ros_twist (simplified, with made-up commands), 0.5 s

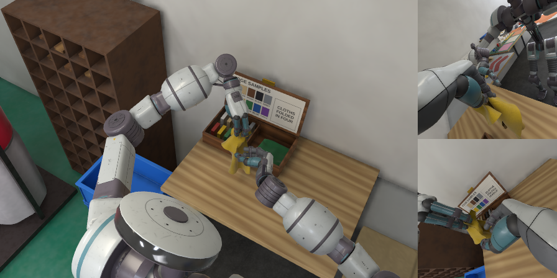R 655 89 299, 18 94 -30, 91 -27 -32, 28, tips 21 34 153, 30 82 155, 6 83 155. L 700 139 352, -14 -22 -97, 56 78 -26, 0, tips 12 -54 151, 28 -58 153, 6 -68 157. Base. Camera -220 -305 1524, 54 34 -77, 52 -85 -1

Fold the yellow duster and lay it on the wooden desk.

right_twist: {linear: {x: 0.007, y: 0.021, z: -0.012}, angular: {x: 0.00, y: 0.00, z: 0.00}}
right_gripper: {position: 0.014}
right_thumb: {thumb_x: 0.002, thumb_y: 0.018, thumb_z: -0.004}
right_index: {index_x: 0.000, index_y: -0.014, index_z: -0.004}
right_middle: {middle_x: 0.000, middle_y: -0.008, middle_z: -0.003}
left_twist: {linear: {x: 0.000, y: 0.000, z: 0.000}, angular: {x: 0.00, y: 0.00, z: 0.00}}
left_gripper: {position: 0.000}
left_thumb: {thumb_x: 0.000, thumb_y: 0.000, thumb_z: 0.000}
left_index: {index_x: 0.000, index_y: 0.000, index_z: 0.000}
left_middle: {middle_x: 0.000, middle_y: 0.000, middle_z: 0.000}
cmd_vel: {linear: {x: 0.000, y: 0.000}, angular: {z: 0.000}}
